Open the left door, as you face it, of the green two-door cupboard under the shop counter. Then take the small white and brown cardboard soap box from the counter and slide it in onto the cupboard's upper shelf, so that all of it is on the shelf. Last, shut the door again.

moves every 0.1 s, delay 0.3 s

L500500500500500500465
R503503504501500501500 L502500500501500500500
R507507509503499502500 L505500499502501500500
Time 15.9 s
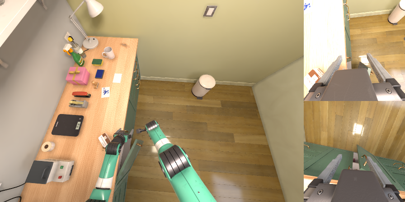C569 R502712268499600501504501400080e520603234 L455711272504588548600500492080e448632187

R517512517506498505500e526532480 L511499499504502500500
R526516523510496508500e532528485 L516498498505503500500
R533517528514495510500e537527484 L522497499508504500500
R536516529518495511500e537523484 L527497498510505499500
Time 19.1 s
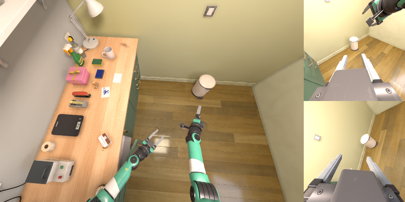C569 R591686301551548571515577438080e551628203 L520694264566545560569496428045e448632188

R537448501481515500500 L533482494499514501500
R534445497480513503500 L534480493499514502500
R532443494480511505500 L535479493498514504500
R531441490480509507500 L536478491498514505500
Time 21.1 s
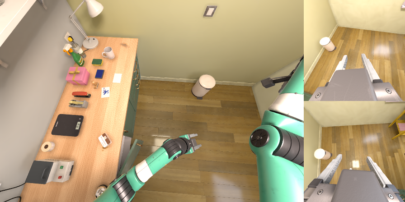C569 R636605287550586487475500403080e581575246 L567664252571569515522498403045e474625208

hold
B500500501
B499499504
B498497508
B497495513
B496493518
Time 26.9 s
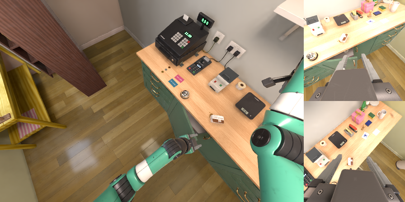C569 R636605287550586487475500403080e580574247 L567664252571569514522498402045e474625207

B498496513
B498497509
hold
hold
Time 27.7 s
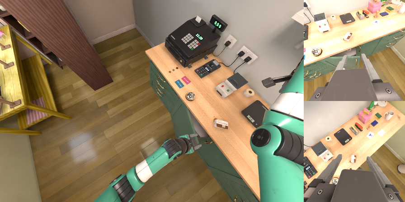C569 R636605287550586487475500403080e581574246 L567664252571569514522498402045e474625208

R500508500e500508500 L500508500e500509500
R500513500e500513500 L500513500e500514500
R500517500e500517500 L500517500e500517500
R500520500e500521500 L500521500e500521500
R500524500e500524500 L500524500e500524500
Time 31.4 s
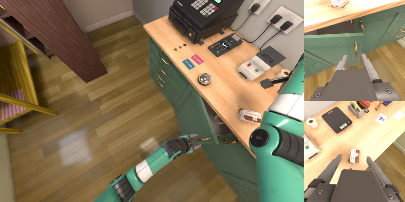C569 R636607287550586487475500403080e580576246 L567665252571569514522498402045e474626208

R500527500e500527500 L500527500e500527500
R500527500e500527500 L500527500e500527500
R500527500e500527500 L500527500e500527500
R500527500e500527500 L500527500e500527500
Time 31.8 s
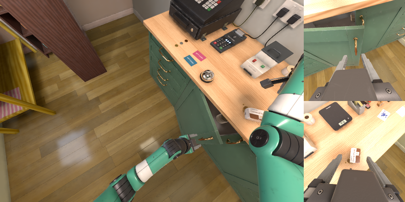C569 R636607287550586487475500403080e580577246 L567665252571569514522498402045e474626208

R500526500e500526500 L500526500e500527500
R500523500e500524501 L500523500e500527500
R500520500e500522501 L500520500e500526500
R500515500e500517501 L500515500e500521500
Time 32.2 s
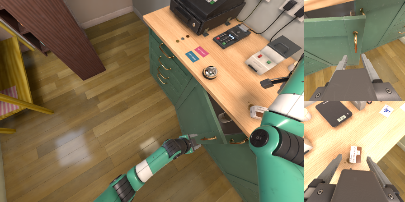C569 R637607287550586487475500403080e580577246 L567665252571569514522498402045e474626208

R500511500e500512501 L500511500e500514500
R500507500 L500507500e500507500
hold
hold
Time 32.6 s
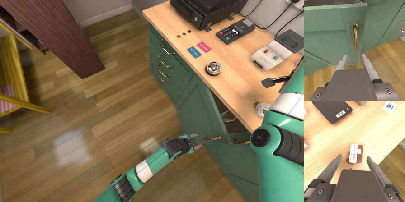C569 R637605287550586487475500403080e581575246 L567664252571569515522498403045e474625208

hold
hold
L506503500
L513506500
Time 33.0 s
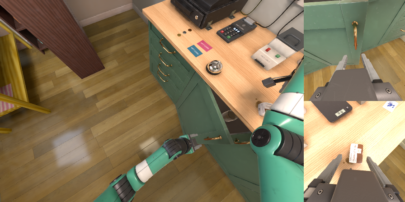C569 R637605287550586487475500403080e581574246 L567664252571569514522498402045e474625208

L525511501501500501500
L533515502
L538517503501500502500
L538516505
L532513505501500501500
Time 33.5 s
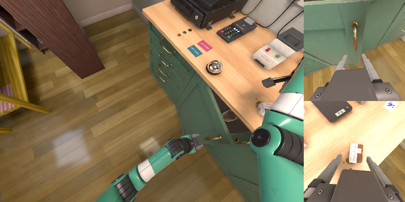C569 R636605287550586487475500403080e581575246 L572666252570569515522498402045e480622210

L523509504501500500460
L513505502501500500460
L506503501500499500460
L502501501500500500460
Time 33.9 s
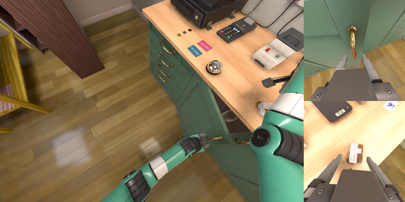C569 R637605287550586487475500403080e581575246 L584671254570570515522499402045e491613214

hold
hold
hold
R500500500
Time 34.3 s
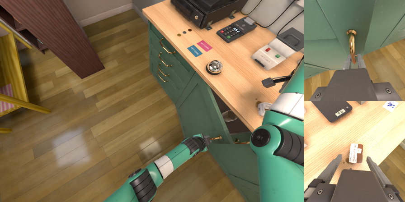C569 R636605287550586487475500403080e581575246 L586672254570570516522500403011e493611215

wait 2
L493500499
L484500498500502500500
L469500498500503501500
L456501498499505501500
L444501500499506501500
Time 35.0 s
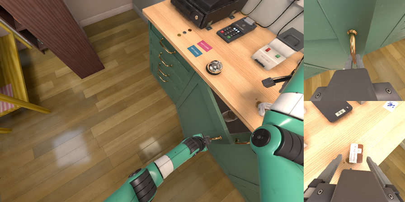C569 R637605287550586487475500403080e581574246 L585672254570570515522500402011e491613214

L437501503499507501500
L433501507499507502500
L433501510499506502500
L434501514499506503500
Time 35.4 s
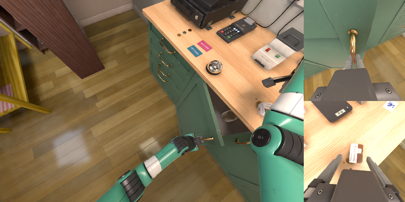C569 R637605287550586487475500403080e581574246 L570672254570570511515500401011e476623211

L435501518499506503500
L435502521499506503500
L436502525499506502500
L437502529499505502500
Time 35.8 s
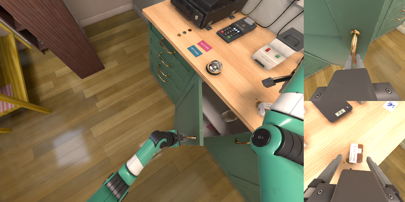C569 R636605287550586487475500403080e581574246 L548672257570571505507501400011e464627209

L438502532498505503500
L440502535499505503500
R500501499 L442502538499505503500
R501505498 L444502542499504503500
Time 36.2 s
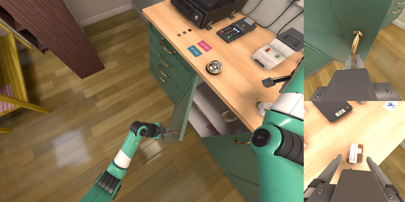C569 R637605287550586487475500403080e581574246 L527672266569572500499501400011e458627213

R503510495500500499500 L447503544499504503500
R505516493499500498500 L452503544499503503500
R507519492499501497500 L459503541499503503500
R507518492 L469502532
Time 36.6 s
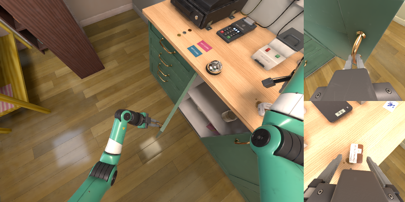C569 R637606287550586487475500403080e581576246 L508672279568574496493501400012e454622226

R506515492 L479502522499501502500
R503509494500500499500 L488502511
hold
R500502499
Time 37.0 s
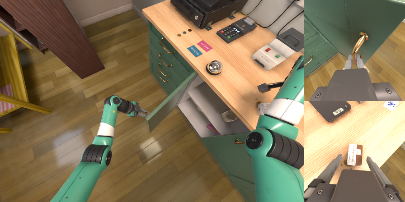C568 R639612284552584486474500403080e581581244 L495672293566575493489501401012e450612240

L498502499
hold
hold
R501505499
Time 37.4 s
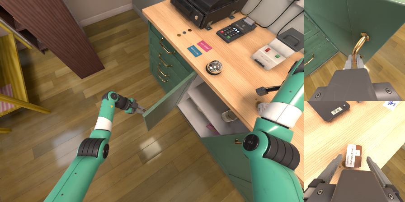C569 R639614283553584486474500403080e580583243 L494672295566575493488501401012e450610242

R502510499
R505518498500500501500
R507523497500500502500
R508526497
R507525497500500502495
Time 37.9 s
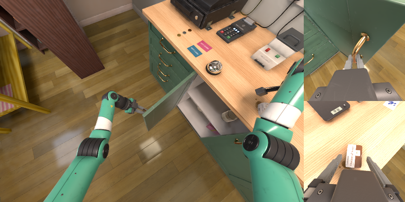C569 R640615283553584486474501403080e581584243 L494672295566575493488501401012e450610242

R506521498
R504516498501500501500
R503510498501500501495
R501506499
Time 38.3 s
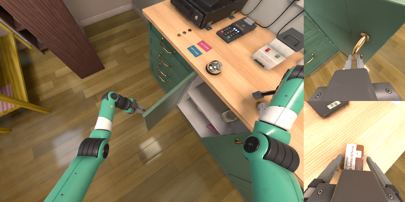C569 R643624283551585486474500403075e582585241 L494672295566575493488501401012e450610242

R500503500500500501495
R500503500
R500502500500500500495
hold
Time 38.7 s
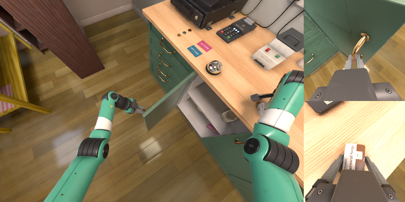C569 R644627282550586487474500403066e583586241 L494672295566575493488501401012e450610242

R499501499500500500495
hold
hold
hold
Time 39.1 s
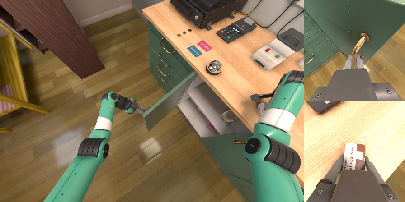C569 R644627282550586487474500403062e583586241 L494672295566575493488501401012e450610242

R499501499500500500505
R499497499
R499490500
R498483502501498498500
R494478505501495495500
R488479506502491492500
R482482506502489489500
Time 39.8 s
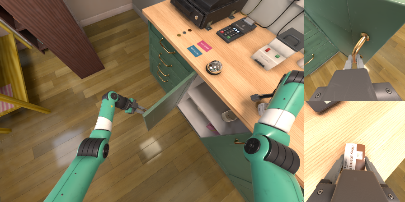C569 R644626282550586487474500403061e583585241 L494672295566575493488501401012e450610242

R477485504502489488500
R472488501502489489500
R469490498503489490500
R465492494503489490500
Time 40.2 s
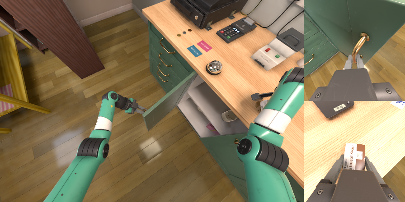C569 R640619285559581495484505401061e577594239 L494672295566575493488500401012e450610242

R462495490504489491500
R459498487504489492500
R455501483504489494500
R451506479504489495500
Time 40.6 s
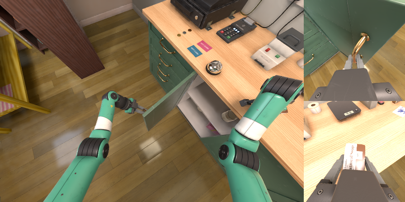C569 R629615284568573506499509400061e567605234 L494672295566575493488500401012e450610242

R448512476504488496500
R445520474503486498500
R445529475501485500500
R446538477498485503500
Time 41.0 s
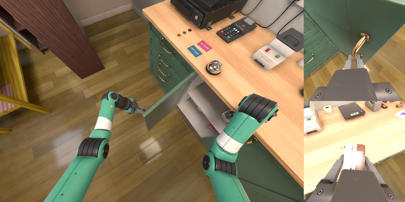C569 R614616278572567519513514402061e557617224 L494672295566575493488500401012e450610242

R451547481496486504500
R456554484494487506500
R462560486493488506500
R468564487492489506500
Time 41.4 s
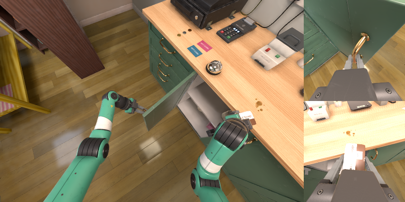C569 R596625270568566532529515406061e549627207 L494672295566575493488500401012e450610242

R474567487491490505500
R478568486491491505500
R481568484491492504500
R483568483492492504500
